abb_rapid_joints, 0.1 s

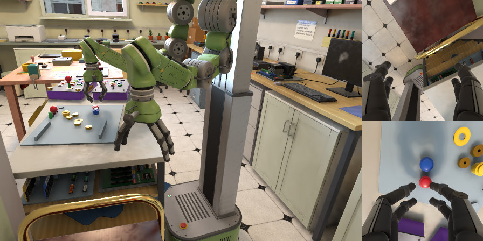R joints 2 6 34 78 105 164 100, 521 -210 70, -1 0 -100, 100 6 -1, 28, tips 19 -22 147, 18 22 147, -18 22 146, -18 -21 147. L joints 38 -12 82 45 116 153 -140, 417 463 138, 0 0 -100, 79 -62 0, 126, tips 18 74 147, 18 -74 147, -18 -74 147, -18 74 147. Torso joints 748. Base. Camera 536 1050 494, -33 -85 -41, -94 34 3
T_ROB_R: MoveAbsJ [1.6,6.1,33.8,78.1,105.0,164.5,100.0], vmax, fine, tool0;
T_ROB_R: g_MoveTo 27.8;
T_ROB_R: Set_thumb [18.7,-21.7,146.7];
T_ROB_R: Set_index [18.4,22.1,146.9];
T_ROB_R: Set_middle [-18.4,22.2,146.4];
T_ROB_R: Set_ring [-18.4,-21.3,146.8];
T_ROB_L: MoveAbsJ [38.3,-12.4,82.4,44.6,116.0,152.7,-140.4], vmax, fine, tool0;
T_ROB_L: g_MoveTo 126.1;
T_ROB_L: Set_thumb [18.4,74.0,146.6];
T_ROB_L: Set_index [18.4,-74.1,146.5];
T_ROB_L: Set_middle [-18.4,-74.1,146.5];
T_ROB_L: Set_ring [-18.4,74.1,146.5];
Set_torso [748.1];
Set_base [0.0,0.0,0.0];

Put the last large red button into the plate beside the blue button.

T_ROB_R: MoveAbsJ [-0.2,9.7,26.9,81.2,107.1,162.3,107.9], vmax, fine, tool0;
T_ROB_R: g_MoveTo 27.7;
T_ROB_R: Set_thumb [18.7,-21.0,146.8];
T_ROB_R: Set_index [18.4,21.8,147.1];
T_ROB_R: Set_middle [-18.4,22.3,147.1];
T_ROB_R: Set_ring [-18.4,-21.3,146.7];
T_ROB_L: MoveAbsJ [38.4,-12.5,82.5,44.7,116.0,152.7,-140.5], vmax, fine, tool0;
Set_base [0.0,0.1,0.0];
